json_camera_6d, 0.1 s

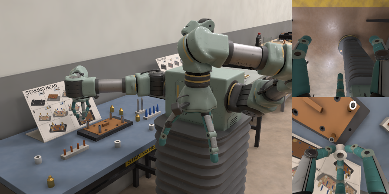R -353 104 1656, 1 95 30, -59 25 -77, 25, tips 0 -21 146, 18 10 146, -18 11 146. L 124 114 746, 2 95 30, -99 -2 14, 142, tips 0 82 147, 71 -41 147, -71 -41 147. Base. Camera 698, -2 -95 -30
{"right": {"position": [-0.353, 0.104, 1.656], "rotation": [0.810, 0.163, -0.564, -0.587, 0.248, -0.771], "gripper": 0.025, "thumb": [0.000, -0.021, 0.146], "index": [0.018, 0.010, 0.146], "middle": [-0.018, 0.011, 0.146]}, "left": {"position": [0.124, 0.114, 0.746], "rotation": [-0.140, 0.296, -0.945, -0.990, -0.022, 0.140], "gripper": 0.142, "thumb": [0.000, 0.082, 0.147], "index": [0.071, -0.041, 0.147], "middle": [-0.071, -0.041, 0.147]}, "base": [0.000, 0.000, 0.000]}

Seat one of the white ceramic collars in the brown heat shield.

{"right": {"position": [-0.332, 0.104, 1.680], "rotation": [0.810, 0.162, -0.564, -0.587, 0.254, -0.769], "gripper": 0.011, "thumb": [0.000, -0.013, 0.143], "index": [0.007, 0.004, 0.141], "middle": [-0.008, 0.005, 0.141]}, "left": {"position": [0.124, 0.114, 0.746], "rotation": [-0.140, 0.297, -0.944, -0.990, -0.023, 0.140], "gripper": 0.142, "thumb": [0.000, 0.082, 0.147], "index": [0.071, -0.041, 0.147], "middle": [-0.071, -0.041, 0.147]}, "base": [0.000, 0.000, 0.000]}
